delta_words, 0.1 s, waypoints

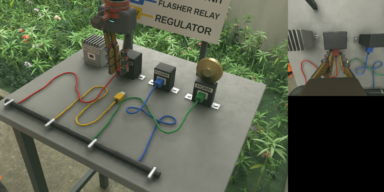R -58 454 710, 0 100 -1, 87 -1 -49, 18. Camera 509, 2 62 79, 100 -4 0

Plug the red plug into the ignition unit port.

R right 3 away 6 tipaway 1 close 18
